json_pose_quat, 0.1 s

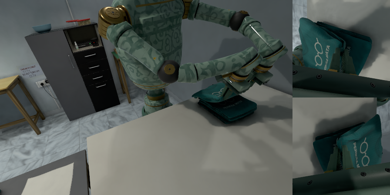R 427 56 886, -32 10 -94, -89 30 34, 8. L 469 187 885, -33 11 -94, 89 -31 -35, 8. Base. Camera 671 -589 1311, -68 51 -53, 66 74 -14
{"right": {"position": [0.427, 0.056, 0.886], "rotation": [0.104, 0.574, -0.800, -0.138], "gripper": 0.008}, "left": {"position": [0.469, 0.187, 0.885], "rotation": [0.142, -0.803, -0.569, 0.103], "gripper": 0.008}, "base": [0.000, 0.000, 0.000]}

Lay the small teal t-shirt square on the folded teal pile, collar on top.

{"right": {"position": [0.436, 0.053, 0.874], "gripper": 0.007}, "left": {"position": [0.478, 0.184, 0.875], "rotation": [0.143, -0.801, -0.573, 0.104], "gripper": 0.004}}
